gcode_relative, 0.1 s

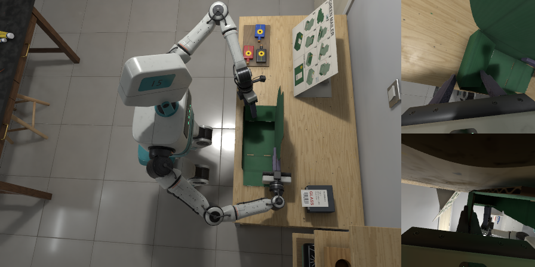R 549 -74 58, 0 99 -14, -100 0 1, 2. L 419 134 64, 16 -25 -96, 46 -84 29, 75. Base. Camera 391 -502 1606, -13 30 -94, 99 8 -11

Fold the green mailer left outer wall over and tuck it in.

T1 G91 G1 X0.0 Y0.0 Z0.0 A0.0 B0.0 C0.0 S0.2
T2 G91 G1 X4.0 Y1.2 Z-4.4 A1.9 B-0.5 C-4.7 S50.3
